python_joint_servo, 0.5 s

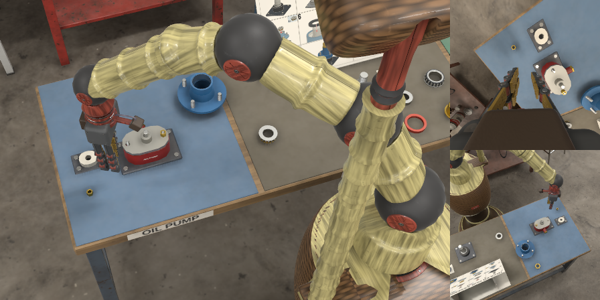R joints -46 31 28 75 0 46 -12, 492 475 132, 0 -1 -100, 85 -53 0, 30. Torso joints 348. Camera -411 563 1517, 50 -21 -84, -37 -93 1
arm.servo_j([-0.800, 0.538, 0.491, 1.301, -0.006, 0.809, -0.209])
arm.gripper.move(0.030)
torso.move(0.348)

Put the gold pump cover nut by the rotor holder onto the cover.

arm.servo_j([-0.863, 0.751, 0.448, 1.114, 0.002, 0.823, -0.669])
